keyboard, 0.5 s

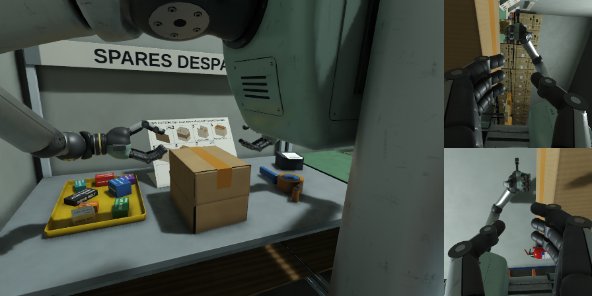R 94 169 846, -89 0 -45, 1 100 0, 36, tips 0 -27 145, 23 26 146, 0 26 147, -23 26 147. L -182 168 706, 89 1 45, 1 -100 -1, 35, tips 0 27 145, 23 -26 147, 0 -26 146, -23 -25 146. Base. Camera 1247, 1 25 97, 100 -3 0

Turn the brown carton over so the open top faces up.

R> a9 f95 s5 L> d8 f96 w5
